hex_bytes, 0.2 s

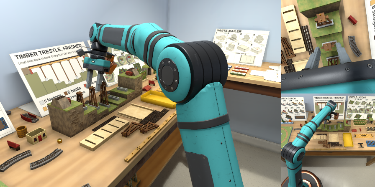R -205 315 842, -18 94 -29, -84 0 54, 43. Base. Camera 445, 0 38 92, 100 1 0

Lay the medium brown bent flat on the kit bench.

800800800800800800BBA800800800
